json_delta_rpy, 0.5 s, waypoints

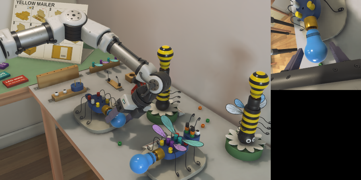R 637 -212 825, -39 50 -77, 89 1 -45, 73. Base. Camera 134 -984 1493, 52 69 -51, 80 -60 0

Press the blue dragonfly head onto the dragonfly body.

{"arm": {"position": {"x": -0.3, "y": -26.1, "z": 40.2}, "rotation": {"roll": 1.1, "pitch": -25.5, "yaw": -0.2}}, "base": {"forward": -0.1, "left": -0.1, "turn_left": 0.0}}
